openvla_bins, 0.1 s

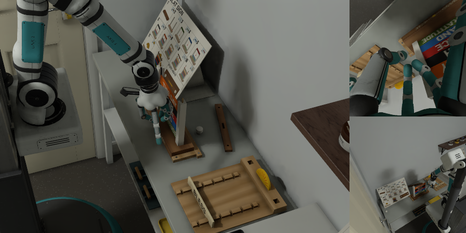R -56 5 1686, 16 66 73, 92 -38 14, 15, tips 0 -15 147, 109 -35 133, 9 13 146, -9 12 146, -113 -37 129. Base. Camera 1360, 4 -73 -69

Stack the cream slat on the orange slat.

137 144 122 127 126 130 24 128 128 128 128 128 128 128 128 128 128 128 128 128 128 128 128 128 128
